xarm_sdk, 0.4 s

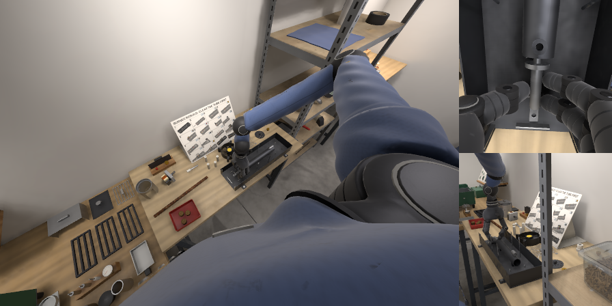R 512 -273 884, 0 0 -100, -97 -23 0, 13, tips 0 -18 177, 15 18 178, -15 17 178. Base. Head -24 55. Camera 123 -37 1727, 52 -23 -82, -41 -91 0
arm.set_servo_cartesian([512.2, -273.4, 883.8, -179.9, -0.2, -76.7])
arm.set_gripper_position(75)
arm.move_thumb(0.0, -18.4, 176.7)
arm.move_index(15.2, 17.8, 178.4)
arm.move_middle(-15.2, 17.1, 177.6)
base.move(0.0, 0.0, 0.0)
head.move(-23.9, 54.8)

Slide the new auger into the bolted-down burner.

arm.set_servo_cartesian([513.1, -280.7, 883.9, -179.9, -0.2, -76.7])
arm.set_gripper_position(76)
arm.move_thumb(0.0, -18.2, 176.5)
arm.move_index(15.2, 17.6, 178.4)
arm.move_middle(-15.2, 16.6, 177.5)
